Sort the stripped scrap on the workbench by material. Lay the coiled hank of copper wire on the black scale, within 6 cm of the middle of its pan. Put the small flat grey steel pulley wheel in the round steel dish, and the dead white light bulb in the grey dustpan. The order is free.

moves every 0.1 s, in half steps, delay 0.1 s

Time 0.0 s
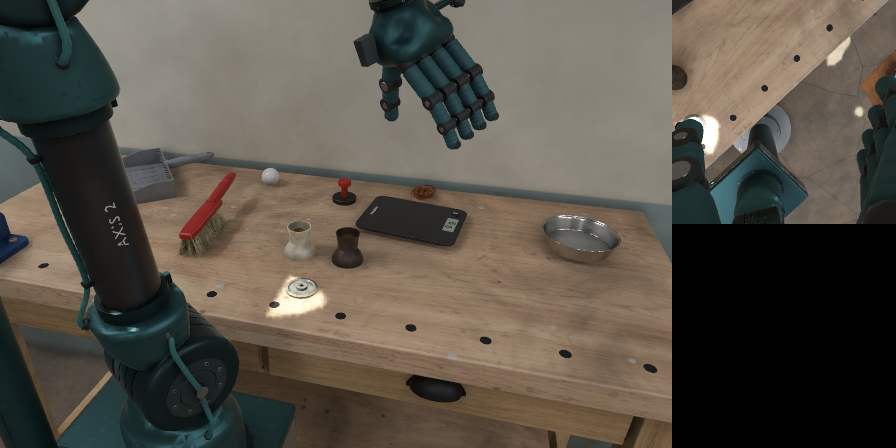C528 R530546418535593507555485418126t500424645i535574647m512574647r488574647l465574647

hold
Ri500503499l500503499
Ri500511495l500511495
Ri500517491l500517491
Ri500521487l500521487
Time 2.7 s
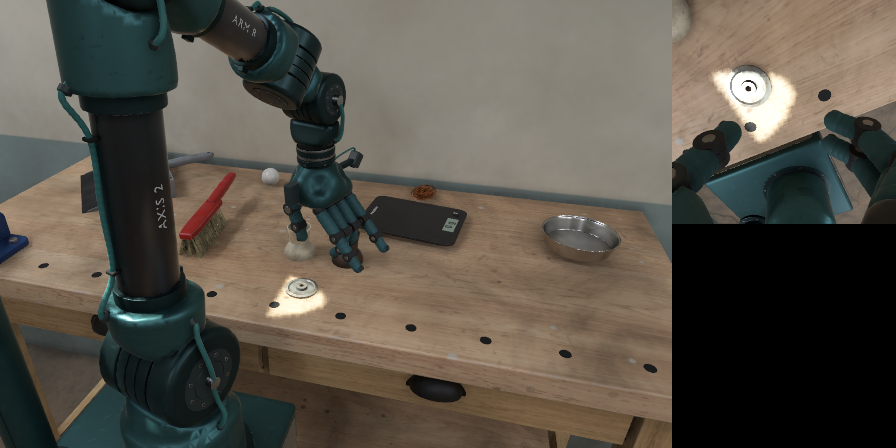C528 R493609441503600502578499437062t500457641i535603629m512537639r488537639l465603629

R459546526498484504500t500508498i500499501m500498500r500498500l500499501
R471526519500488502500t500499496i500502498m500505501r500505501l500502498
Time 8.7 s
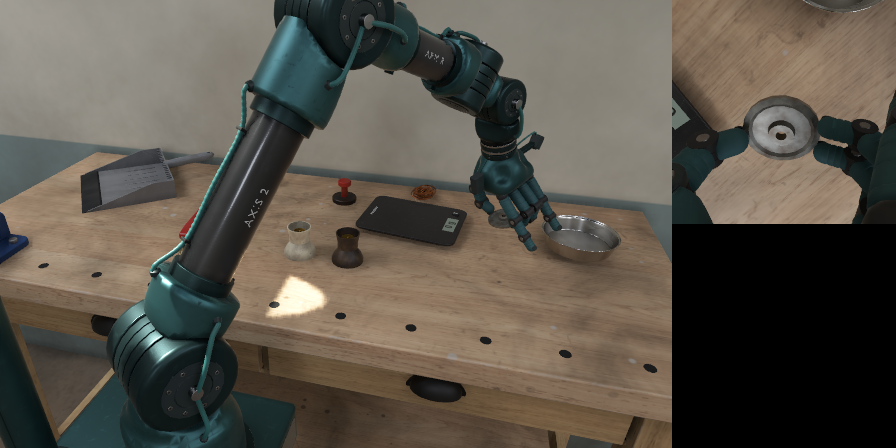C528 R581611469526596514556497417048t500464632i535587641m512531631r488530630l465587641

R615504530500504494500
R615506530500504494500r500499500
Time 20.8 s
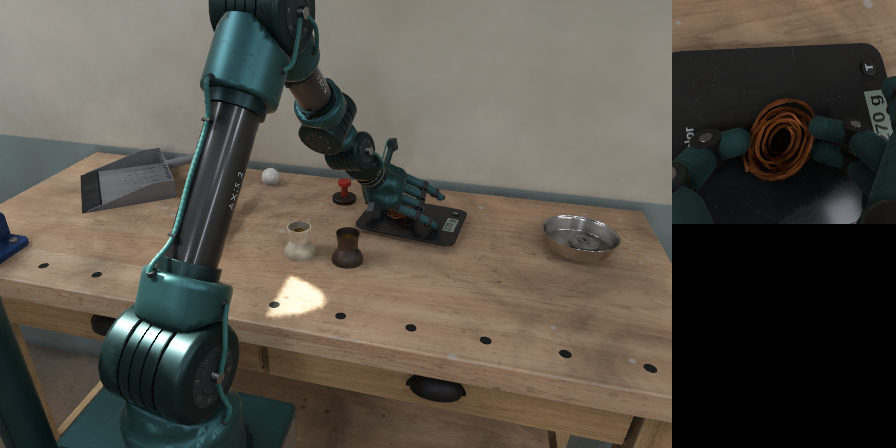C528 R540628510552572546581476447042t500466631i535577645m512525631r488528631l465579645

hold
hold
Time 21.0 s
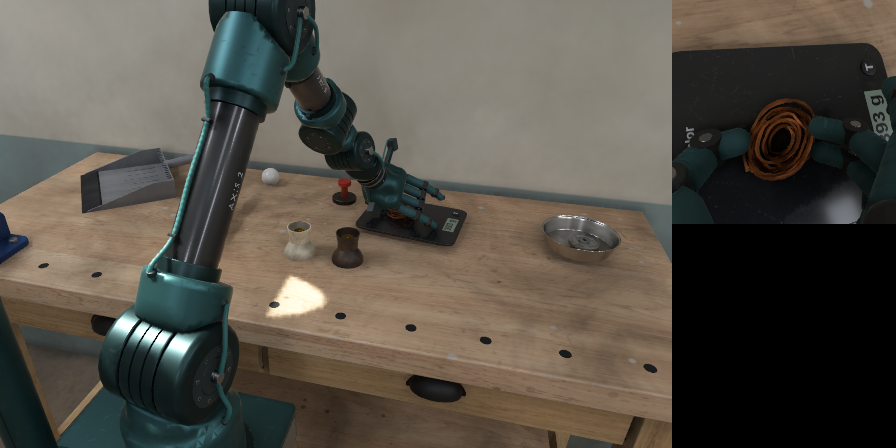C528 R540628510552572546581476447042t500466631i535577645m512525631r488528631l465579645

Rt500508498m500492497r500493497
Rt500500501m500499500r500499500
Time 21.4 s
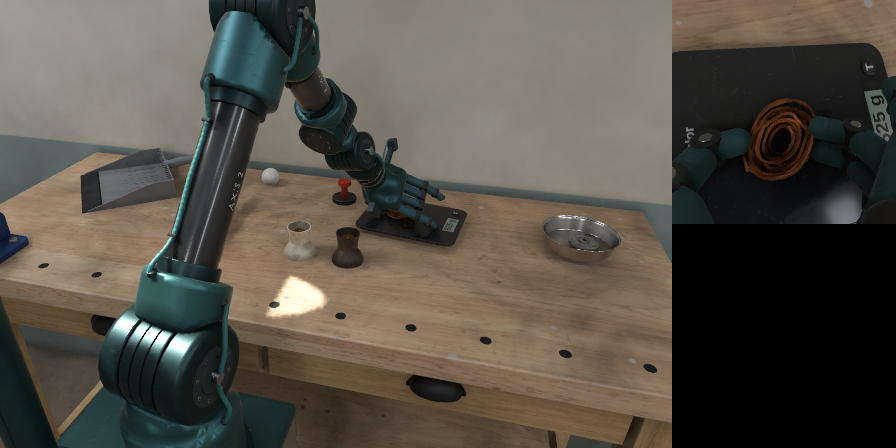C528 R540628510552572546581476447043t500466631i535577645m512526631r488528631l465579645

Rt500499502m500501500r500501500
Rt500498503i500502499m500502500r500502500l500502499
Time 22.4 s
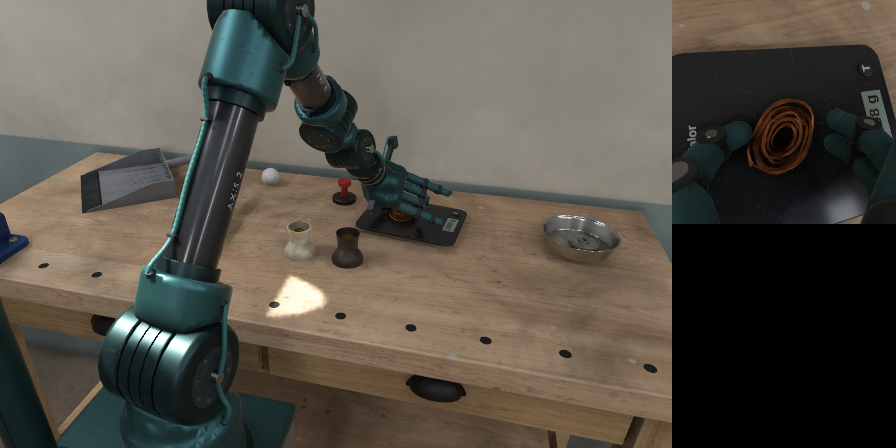C528 R540626510551572546581477447057t500465641i535597634m512540641r488540641l465598633

Ri500506494
Rt500491499i500504497
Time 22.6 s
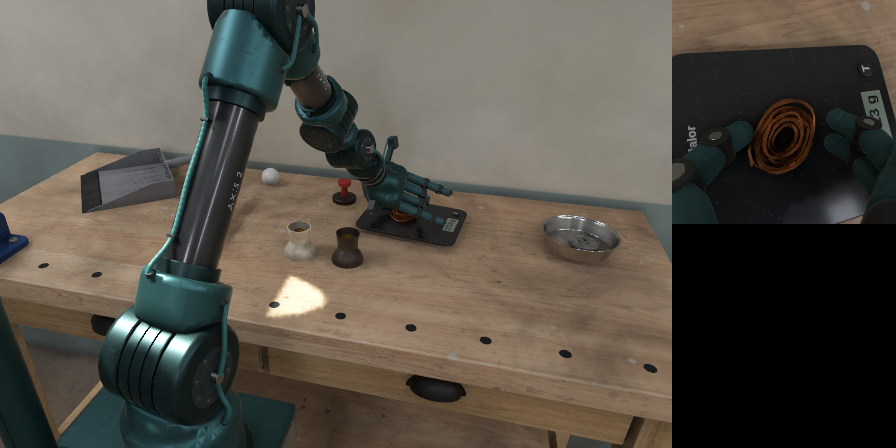C528 R540626510551572546581477447055t500466641i535599632m512540641r488540641l465600631

Rt500489500l500504496
Rt500488502l500504496
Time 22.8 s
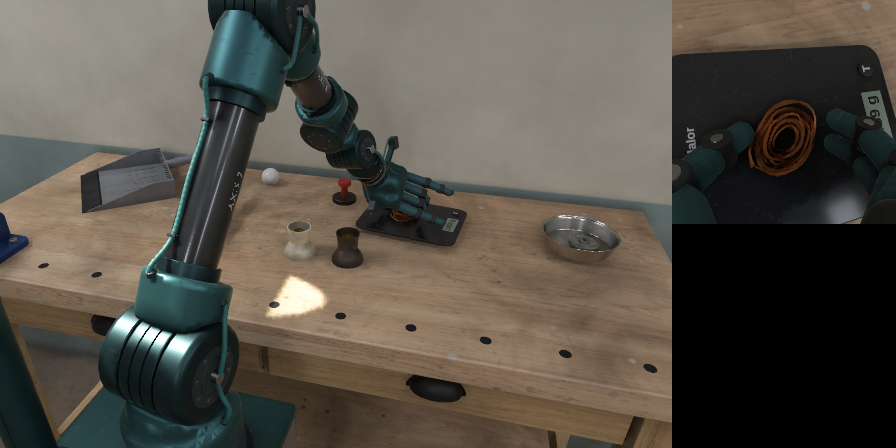C528 R540627510551572546581477446055t500467639i535602629m512540641r488540641l465599633

R498506502t500486503
Rt500485503
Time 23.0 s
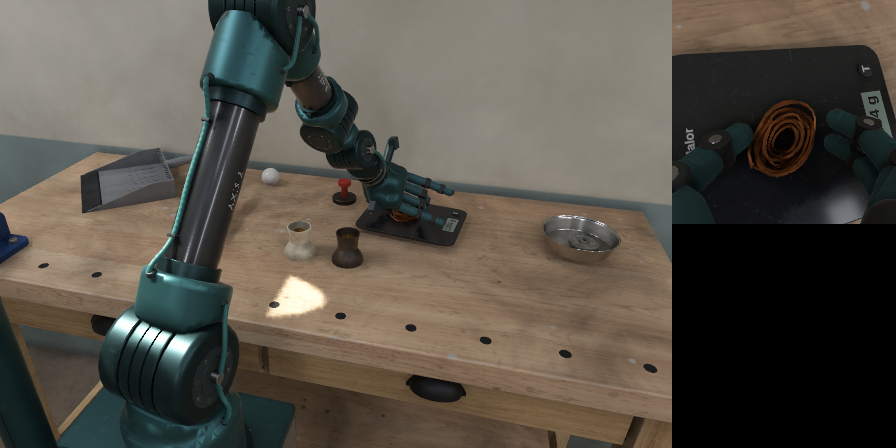C528 R540627510552572546581476446056t500466638i535603629m512540641r488540641l465599632

R498504502t500485504
R498504502t500485503l500504496
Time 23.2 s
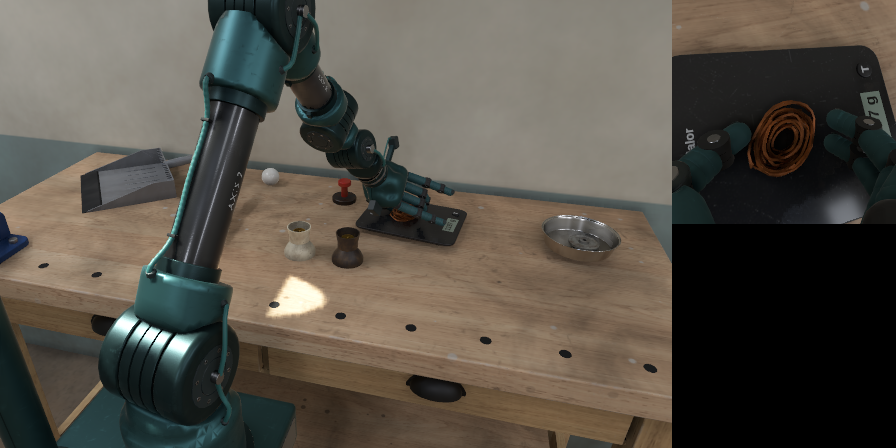C528 R540627510552572546581476446057t500464639i535603629m512540641r488540641l465599633

R498504502t500485503
R498504502t500486503
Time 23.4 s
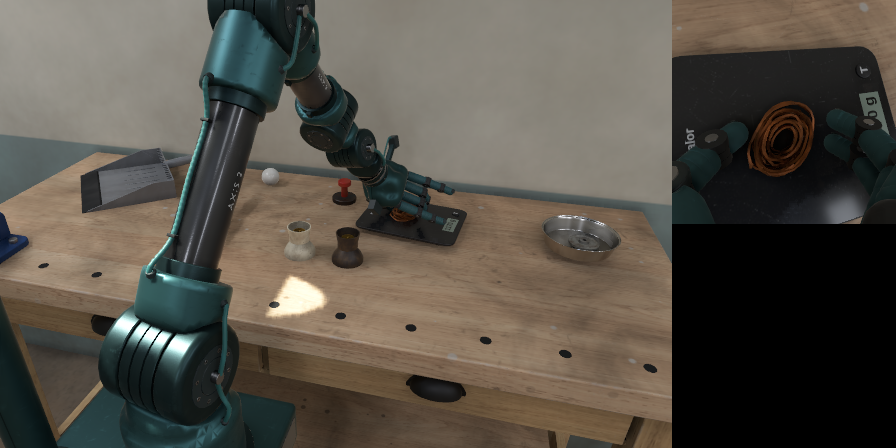C528 R540626510552572546581476446060t500461640i535603629m512540641r488540641l465599633

Rl500504496
hold
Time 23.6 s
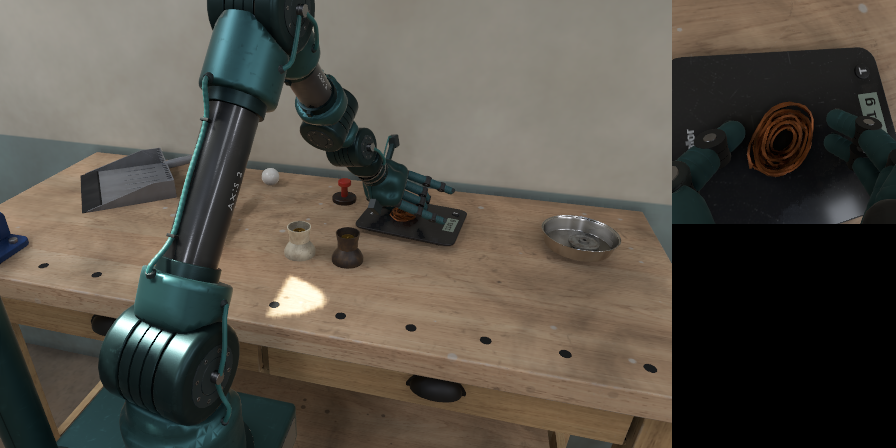C528 R540626510552572546581476446063t500458642i535603629m512540641r488540641l465598633

Rt500489501
Rt500489501l500504496
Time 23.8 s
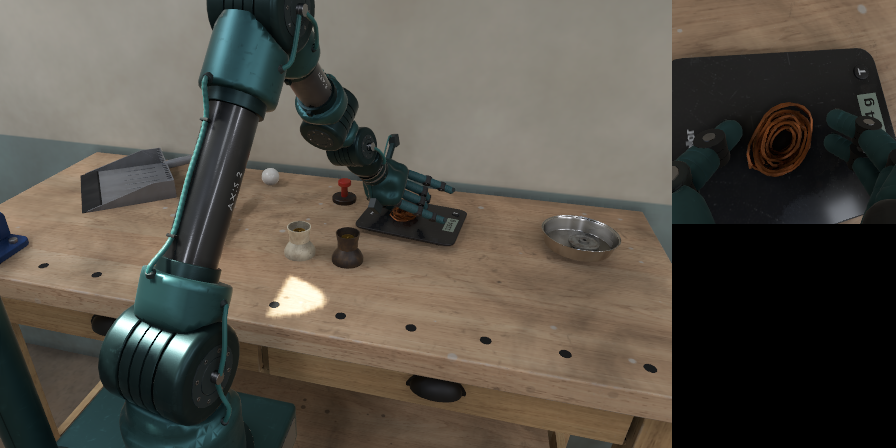C528 R540625510552572546581476446065t500457642i535603629m512540641r488540641l465598633

hold
R494504500t500490501
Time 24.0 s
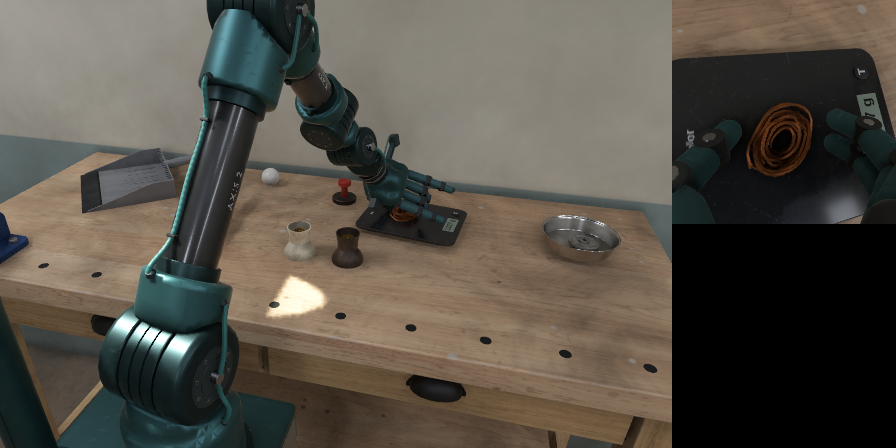C528 R540625510552572546581476446065t500456643i535603629m512540641r488540641l465598633

R490482493
R481456489t500497499m500498498r500498498
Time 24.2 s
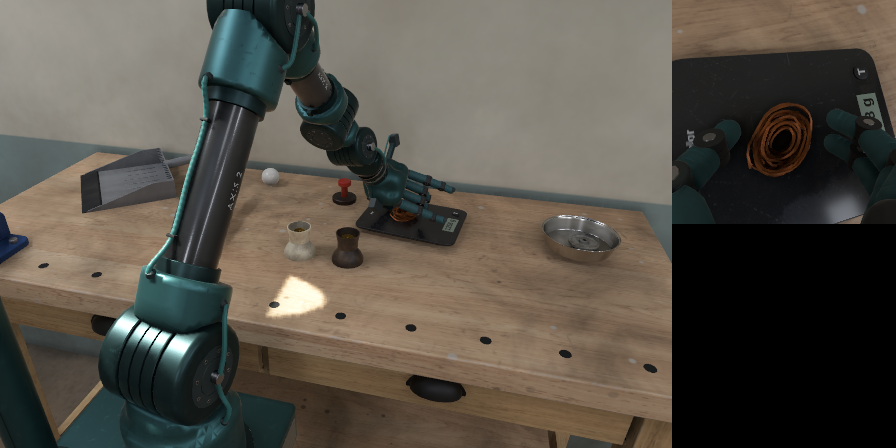C528 R540625510552572546581476446067t500455643i535603629m512540641r488540641l465598633

R460432498500492498500t500503499
R435428513502484500500t500506499
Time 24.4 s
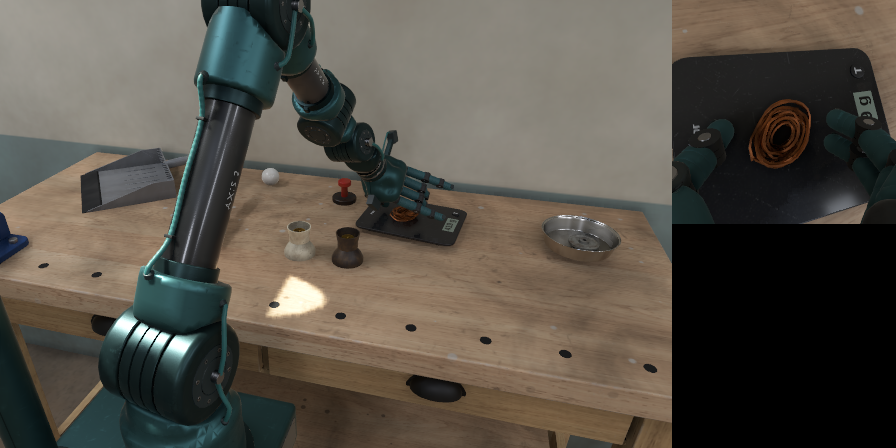C528 R539622509552572546581476447072t500449644i535603629m512539641r488540641l465598633

R414444532504478500500t500506498m500500499
R402462545504474500500t500507494
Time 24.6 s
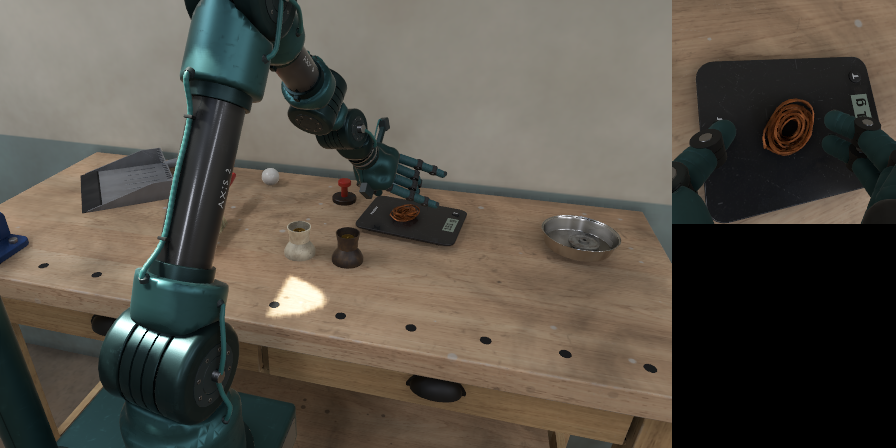C528 R533615510550572549583476450067t500452643i535603629m512538639r488538639l465598633

R397480555504470500500t500507500i500498501m500497499r500496499l500504497
R397488557506470502500t500502498i500499500m500500499r500500499l500505496
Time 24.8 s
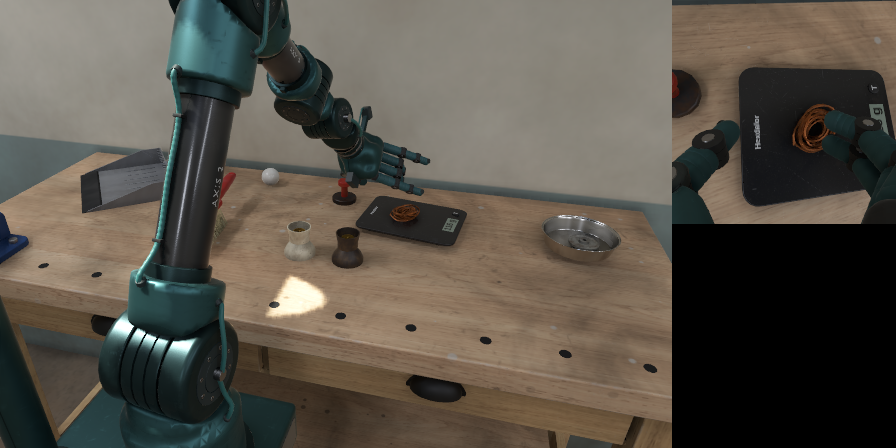C528 R523610514545571554587477457063t500456641i535603629m512538639r488538639l465598633

R397496561506468502500t500502499m500499500r500499500
R399500561506468502500t500507497i500498502m500496499r500496499l500499500
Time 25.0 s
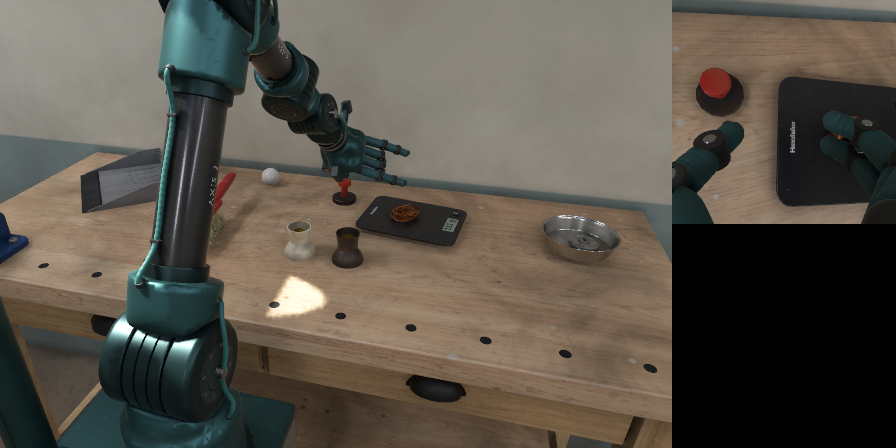C528 R513609520539571559591477466059t500459640i535601630m512537638r488536638l465600631

R401502563506468502500t500500497i500500501m500501501r500501501l500501499
R401504565506470502500i500501500r500502500l500502498
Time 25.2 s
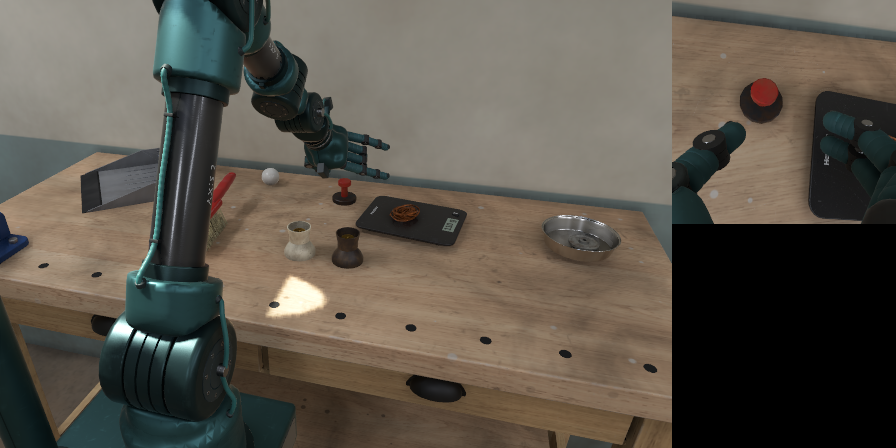C528 R503609526533570564594478475057t500461639i535601630m512536638r488536638l465601631

R401506565506470502500i500502499m500503501l500503498
R399508565506470502500l500504496
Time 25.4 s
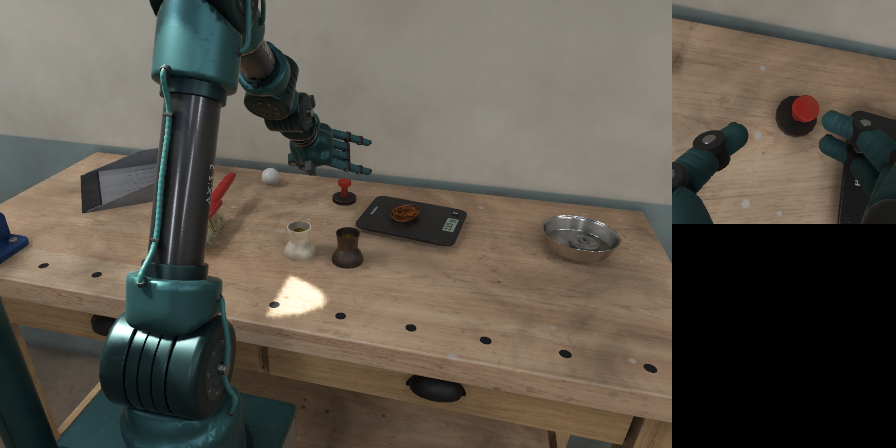C528 R496609531527569567596479482055t500462638i535601630m512536639r488536639l465599633

R405508563506472504500l500503497
R407508563506474502500i500501499l500502498
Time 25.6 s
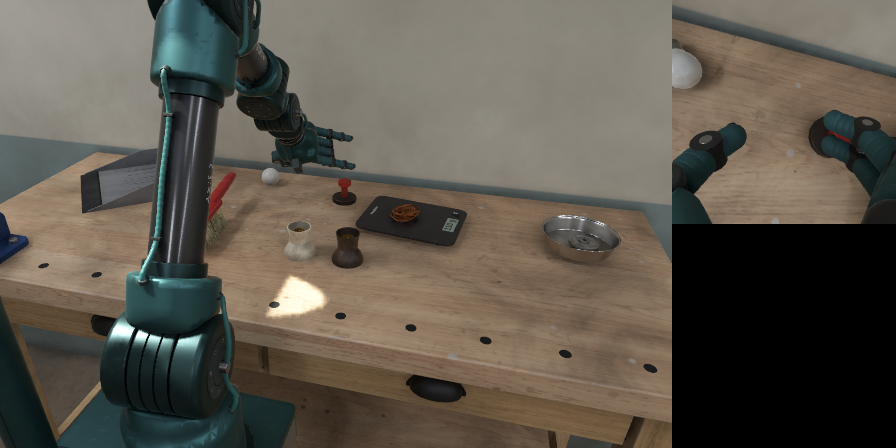C528 R483610539518567572598480494058t500461637i535602630m512538639r488538638l465601631

R417512558504478502500
R425514552504482502500
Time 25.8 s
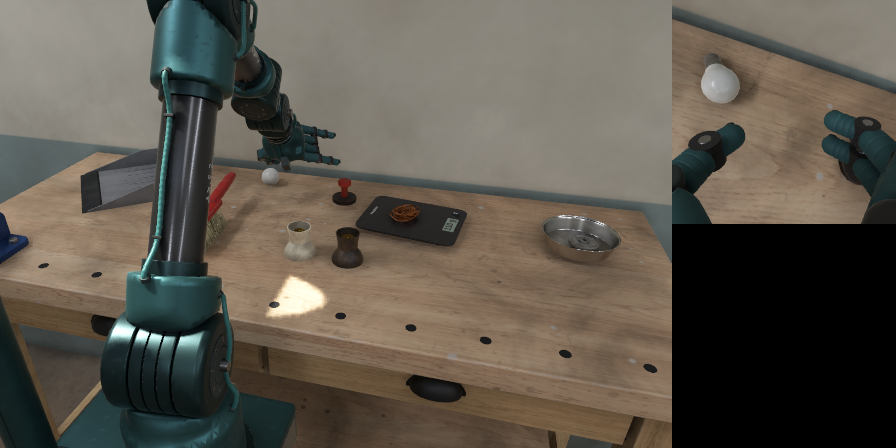C528 R476610544513567573598481501059t500460637i535601630m512538639r488538638l465602629

R444518545502488502500
R458516536502490500500
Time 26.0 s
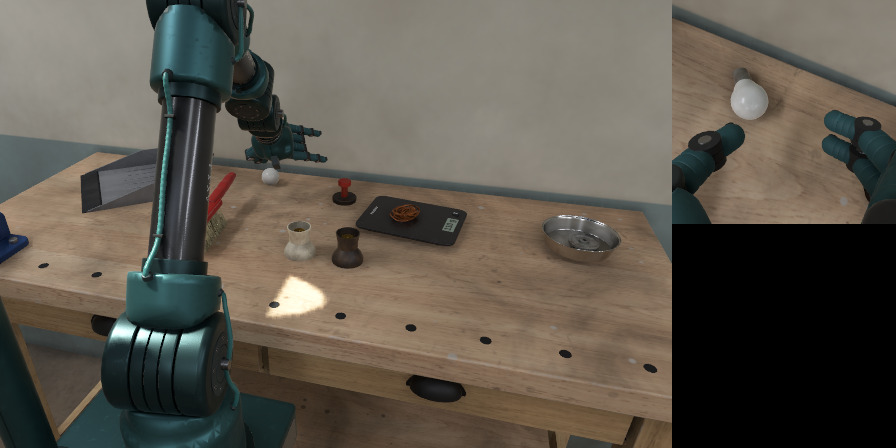C528 R466612551506566575598481508060t500460637i535601630m512538639r488538638l465603629

R477512521
hold
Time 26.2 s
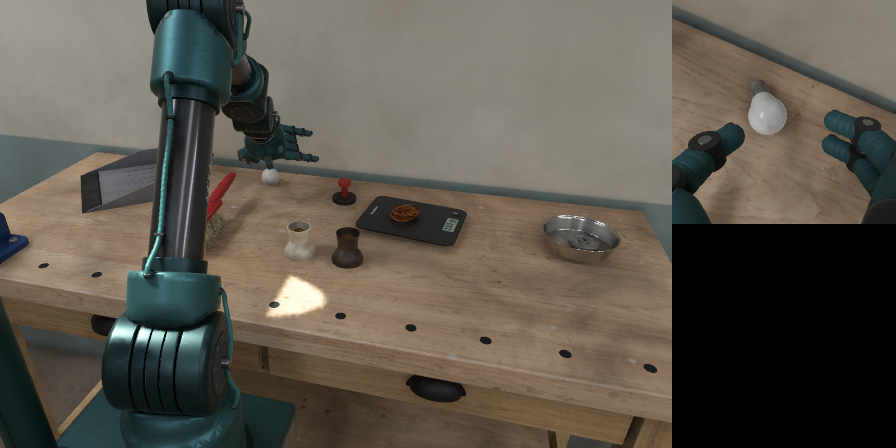C528 R462614555504565575598481512060t500460637i535601630m512538639r488538638l465603629

hold
hold
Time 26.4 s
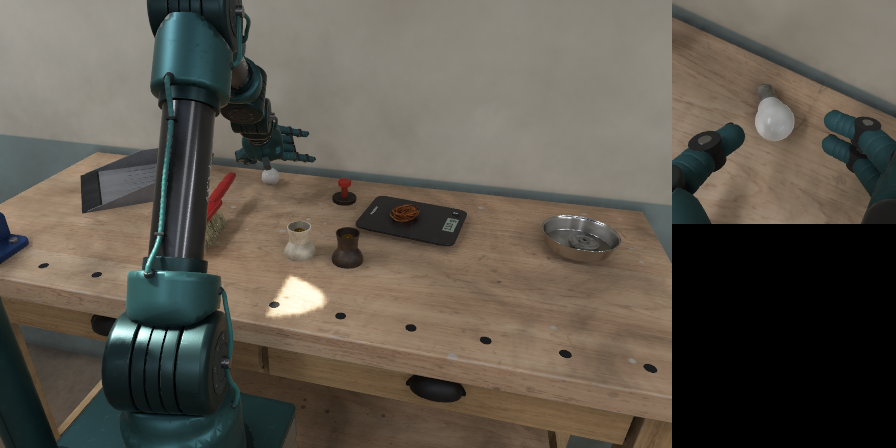C528 R460615556503565576597481513060t500460637i535601630m512538639r488538638l465603629

hold
R501520512500498500500
R501542524500496500500
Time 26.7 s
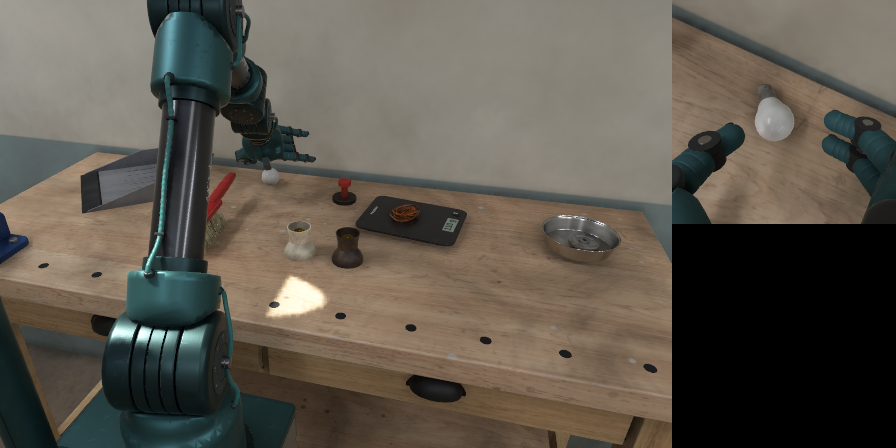C528 R461614556503565576597481513060t500460637i535601630m512538639r488538638l465603629

R502560532500494502500
R500558530
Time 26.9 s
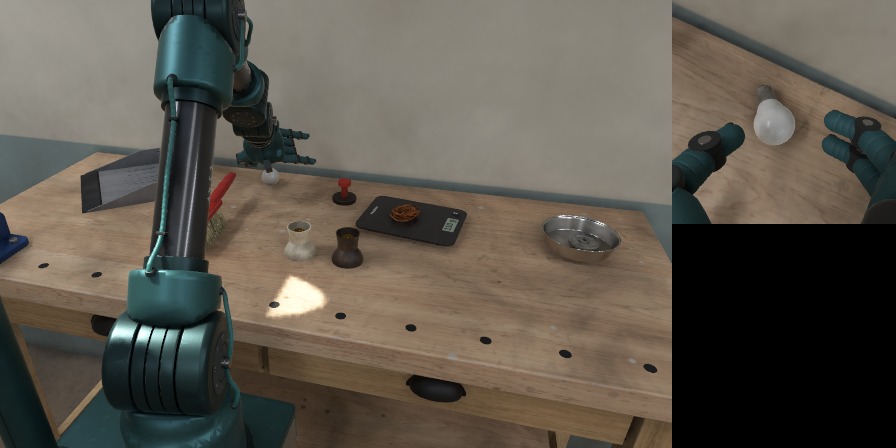C528 R461618558502565576597481514060t500460637i535601630m512538639r488538638l465603629

R501554528500498500500
R497544522
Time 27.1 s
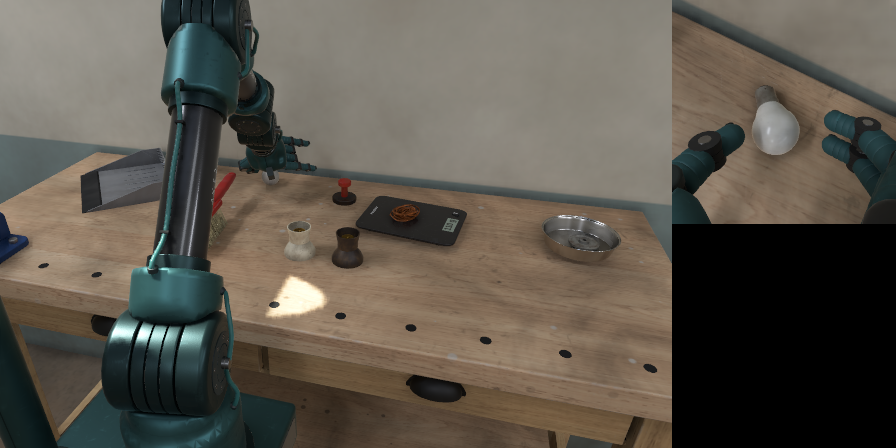C528 R461622560500565576597482515060t500460637i535601630m512538639r488538638l465603629

R497534516
R497524512
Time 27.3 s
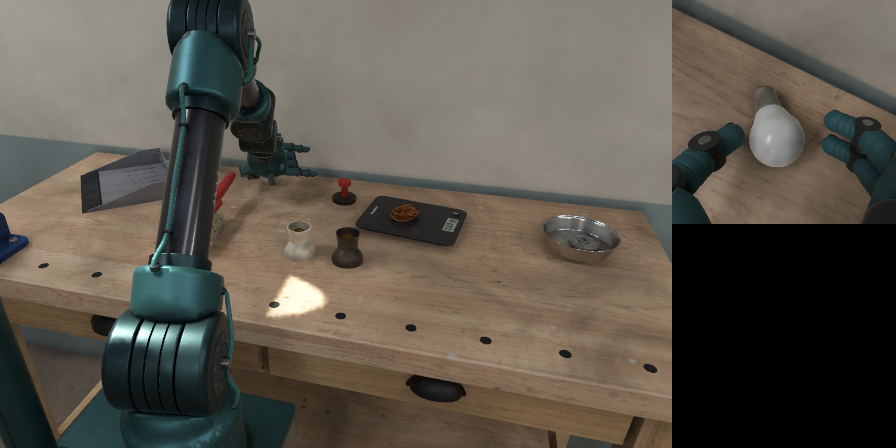C528 R461629563500565576597482516060t500460637i535601630m512538639r488538638l465603629

R500516508500498500500
hold
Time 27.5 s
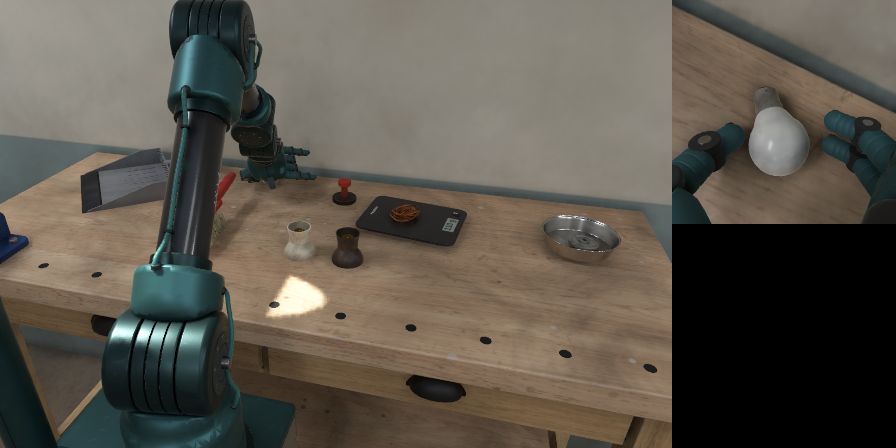C528 R460631565500565576597481516060t500460637i535601630m512538639r488538638l465603629

hold
Rt500502497m500499498r500498498
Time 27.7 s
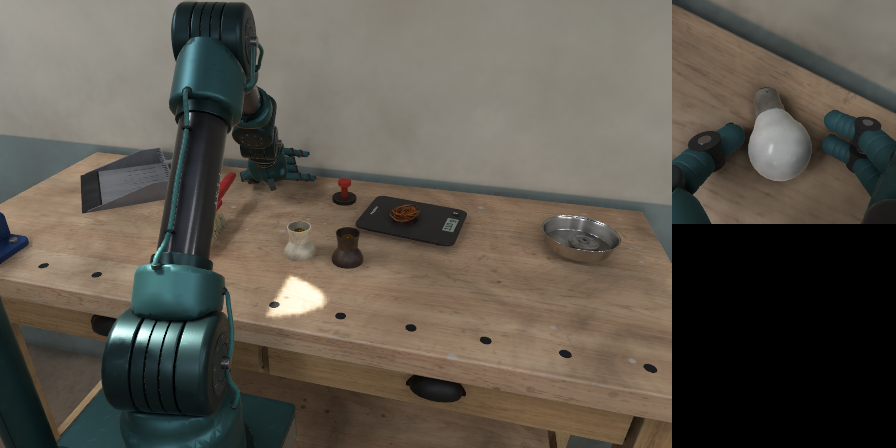C528 R460632565499565576597482517060t500460637i535601630m512538639r488538638l465603629

Rt500505493m500495493r500495493
Rt500508492m500492492r500492493
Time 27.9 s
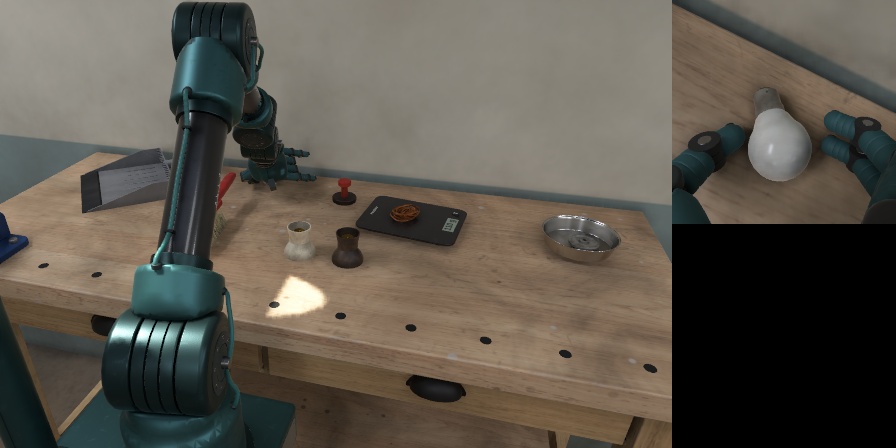C528 R460632565499565576597482517059t500460636i535601630m512538639r488537638l465603629

Rt500510494m500490494r500490495
Rt500508496m500490497r500489498
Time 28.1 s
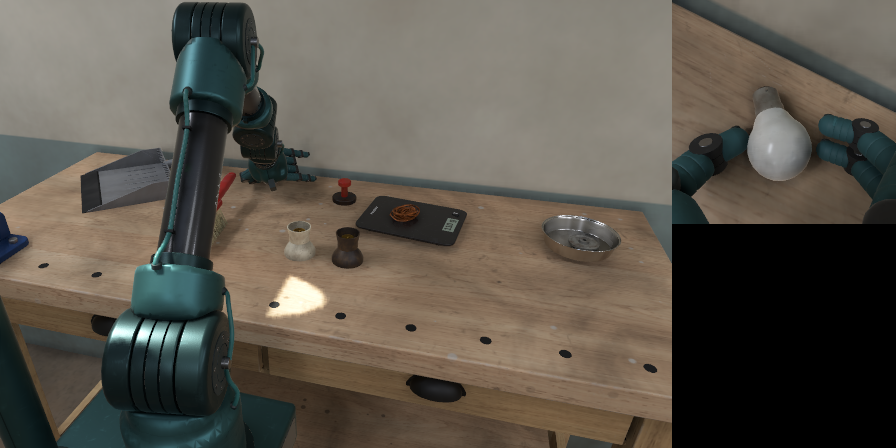C528 R460632565499565576597482517048t500465631i535601630m512531632r488531632l465603629

Rt500506498m500494499r500494499
Rt500499502m500495499r500499499
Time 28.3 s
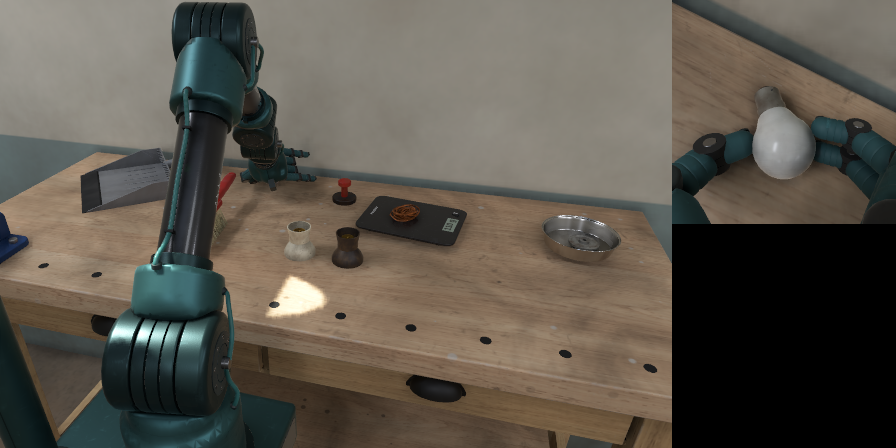C528 R460632565500565576597482517039t500469629i535601630m512527631r488527631l465603629

Rt500494505m500499500r500498499
Rt500497504i500499500m500498499r500495498l500497503
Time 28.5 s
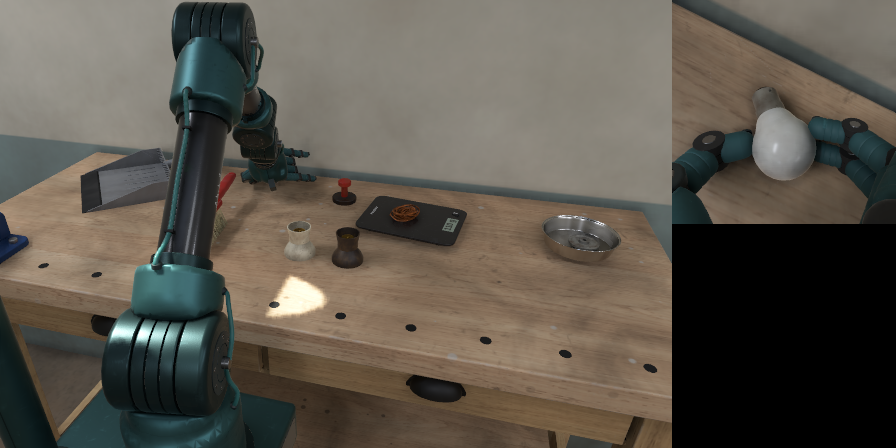C528 R460632565500565576597481517038t500469629i535601630m512524631r488527631l465603629

Rt500502502i500496504m500497499r500494498l500494505
Rt500504500i500493506m500496498r500494498
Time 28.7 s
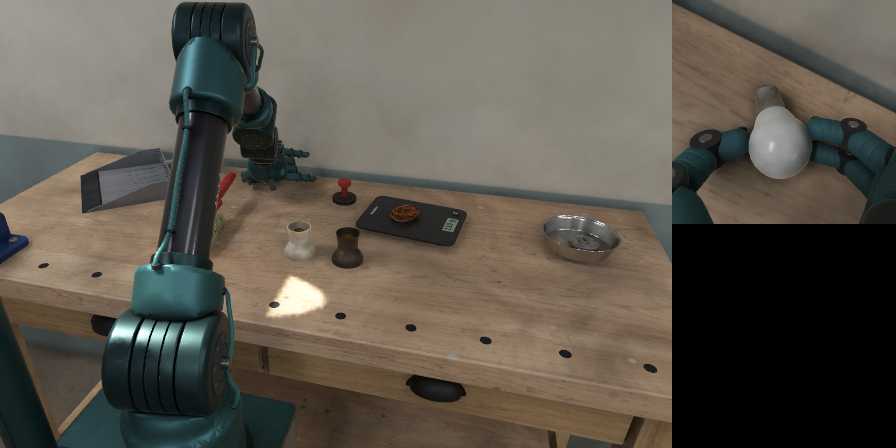C528 R460632565500565576597481517040t500466631i535599632m512524630r488524630l465602630

Rt500505500i500493505l500494505
Rt500505498i500494505m500496499r500494499l500494505
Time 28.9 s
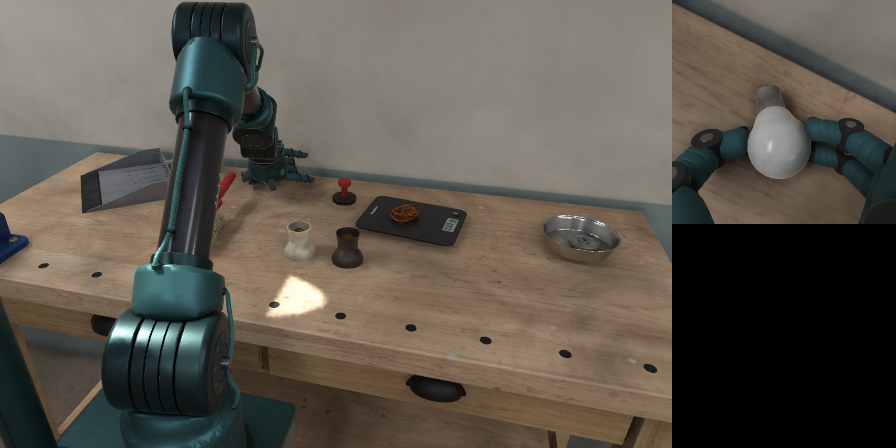C528 R460632565500565576597481517037t500467632i535596635m512522629r488523630l465597634

Rt500506497i500495503l500493505
Rt500506496i500494504l500493505
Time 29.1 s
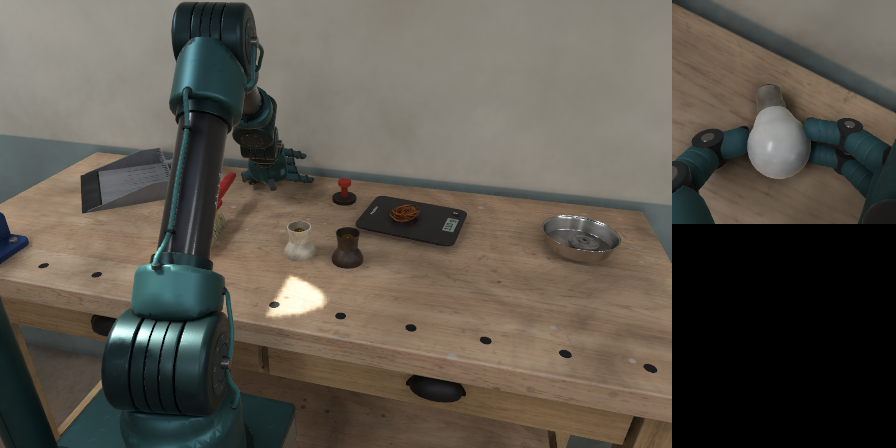C528 R460632565500565576597481517036t500467632i535592638m512521629r488523630l465595636

hold
R498492500i500494503l500495503
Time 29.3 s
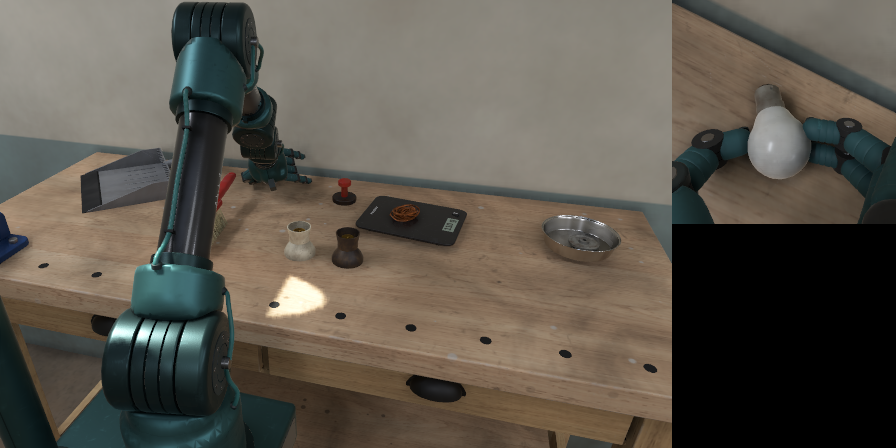C528 R460632565500565576597481517036t500468631i535589640m512521630r488523631l465590639

R498478500t500505497i500497502r500494498
R496456500500502500500i500497501
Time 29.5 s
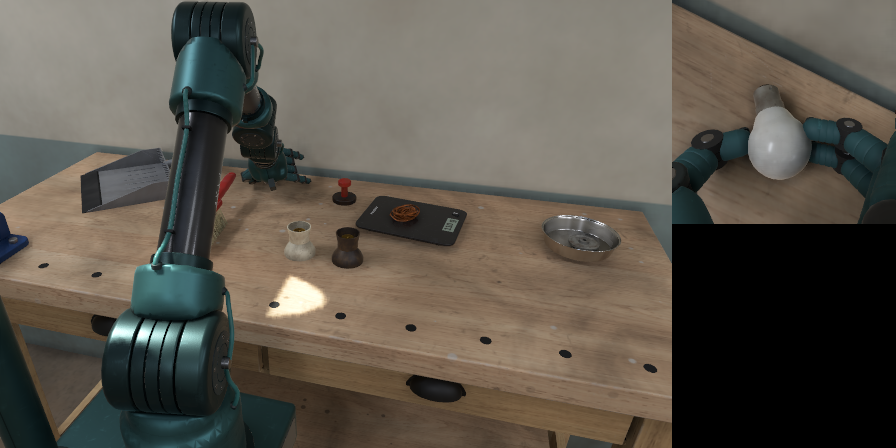C528 R460632565500565576597482517036t500468630i535586642m512521630r488523631l465589640

R494436500500504500500i500497501l500497502
R474422499498508500500
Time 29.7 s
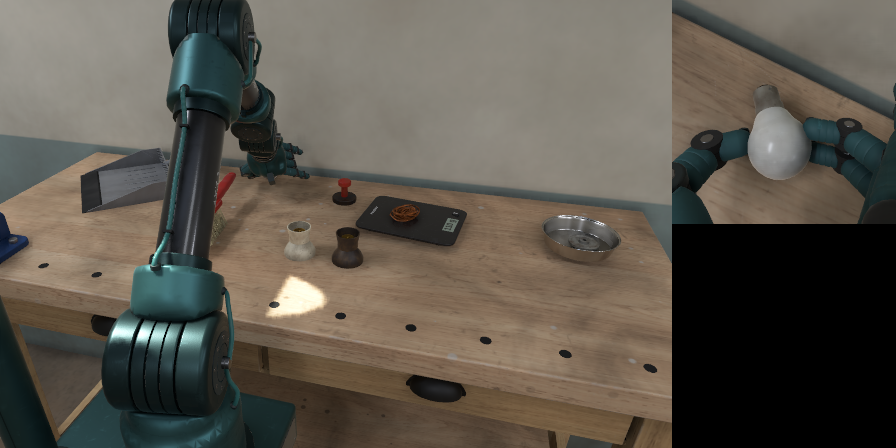C528 R460626565500565576597482516036t500467630i535584643m512521630r488523631l465586642

R446418497498512500500i500496502l500497501
R414428494496514498500i500496502l500499500
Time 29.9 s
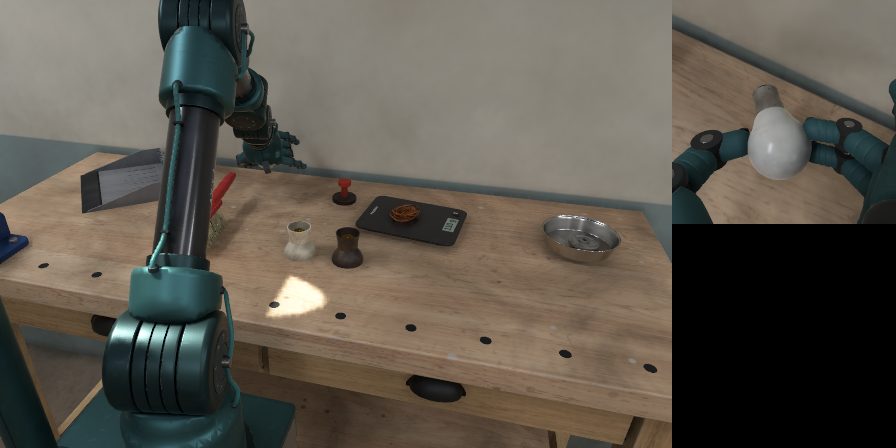C528 R459621565501566576597482514036t500467630i535582643m512521630r488523631l465585642

R396446491496516498500
R384464492496518498500l500497501
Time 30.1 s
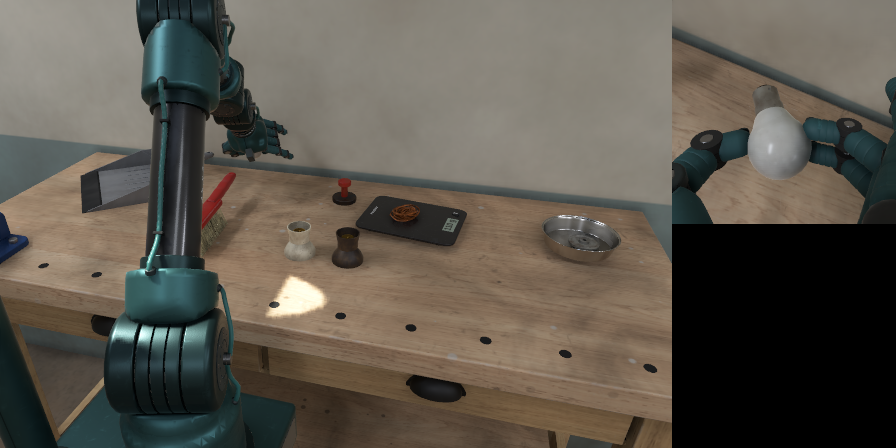C528 R449612564506567574598481509036t500467629i535579645m512521630r488523631l465583643

R378478492498520496500
R376488492500522496500
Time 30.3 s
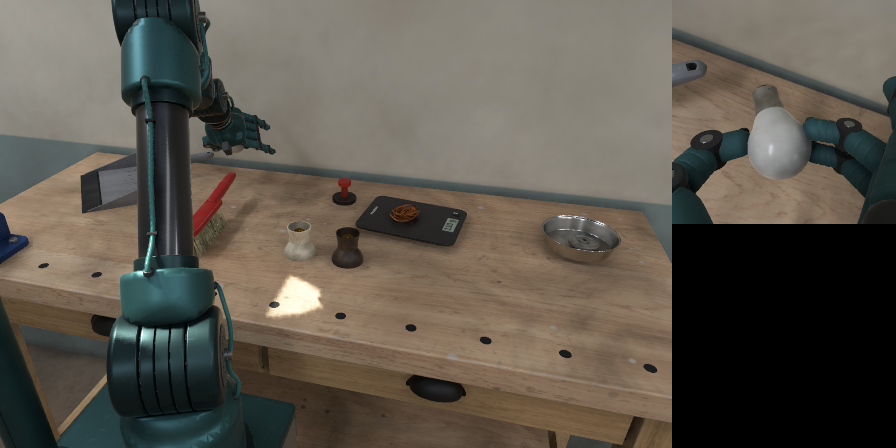C528 R440609563509567573598481504036t500467629i535578645m512521630r488523631l465583643

R376494490500522494500m500497499l500497501
R376500490502524494500
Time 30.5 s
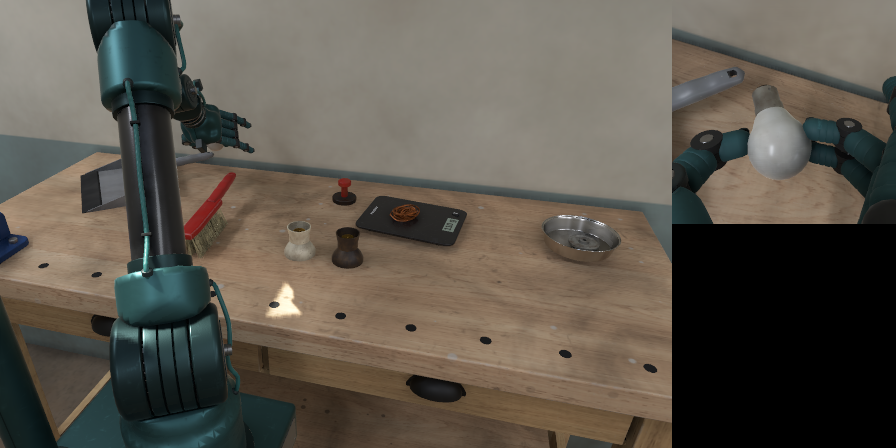C528 R425608562517567572598480496036t500467629i535578645m512521630r488523631l465580644

R376502492504524494500
R376506492506522494500
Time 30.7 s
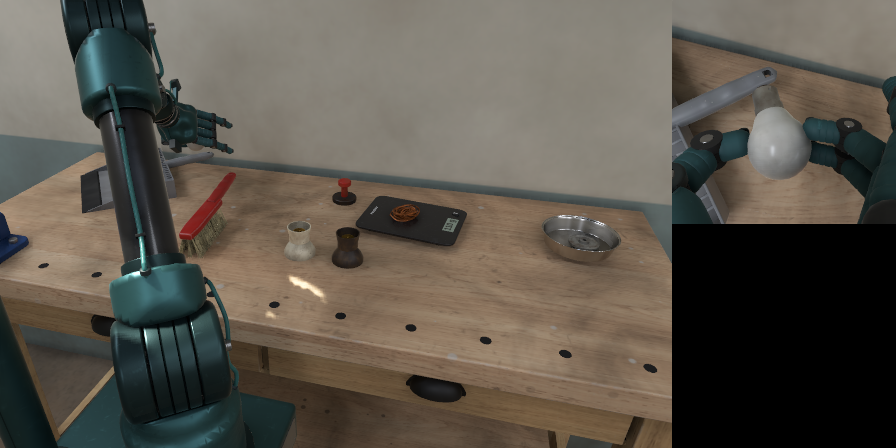C528 R413607561524566571597478488036t500467629i535578645m512521630r488523631l465578645

R376506492506520494500
R376508490508516494500
